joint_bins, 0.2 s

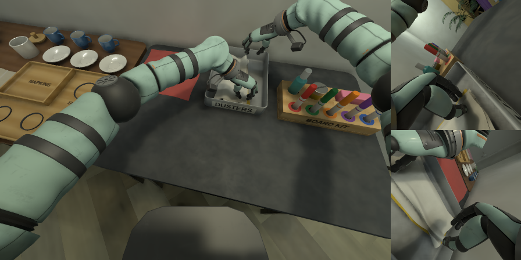R joints 85 49 -60 53 125 -68 -51, 716 -214 92, 31 -8 -95, 23 97 0, 26, tips 13 20 105, 18 58 105, 4 58 105. L joints 91 8 -68 43 130 -61 -51, 561 -177 23, 8 -19 -98, 22 96 -17, 16, tips 13 -25 105, 18 -53 105, 4 -53 105. Torso joints 171. Base. Head 0 49. Camera 183 -1 467, 48 0 -88, 0 -100 0

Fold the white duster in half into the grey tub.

128 128 128 128 128 128 128 81 128 128 128 128 128 128 128 128 128 129 125 129 124 128 128 128 51 128 128 128 128 128 128 128 128 128 128 128 128 128 128 128
